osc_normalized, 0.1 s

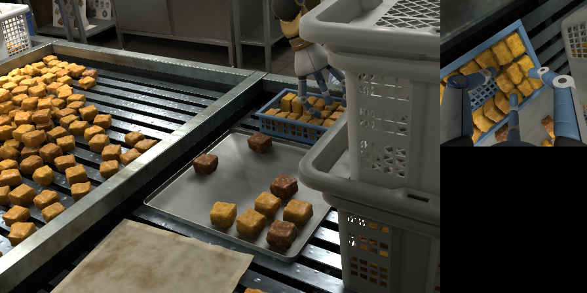R 413 17 70, 0 41 -91, 87 45 20, 61, tips 0 -41 147, 32 19 147, -32 19 146. Base. Camera 1372 419 590, -68 -52 -51, -56 82 -10

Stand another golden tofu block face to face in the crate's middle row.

[0.021, -0.003, 0.067, 0.031, -0.002, -0.056, 0.13, 0.000, 0.009, -0.002, 0.000, 0.000, 0.000, 0.000, 0.000, 0.000, 0.000, 0.000, 0.000]
